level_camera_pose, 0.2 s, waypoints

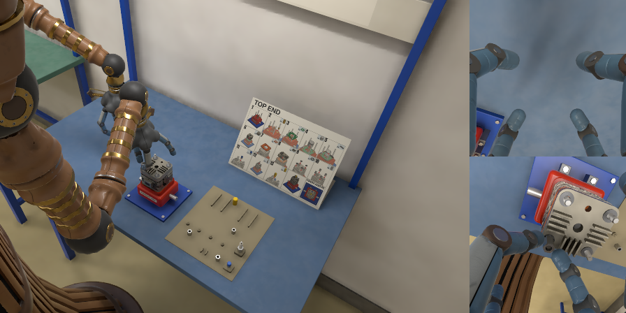R -240 920 890, 0 100 0, 54 0 -84, 19, tips 0 -20 179, 116 0 177, 1 19 178, -115 0 177. L -373 993 1160, 0 100 0, -63 0 78, 101, tips 0 60 179, 61 0 179, 0 -60 179, -60 0 179. Base. Camera 1108, 6 69 72, 100 -9 0
R440730473500600500554500416019t500500500i500500500m500500500r500500500 L407748540500600500437500578101t500500500i500500500m500500500r500500500 B500500500

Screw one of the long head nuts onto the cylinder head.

R440730473500600501583500444020t500500499m501501501r499500500 Li501500500
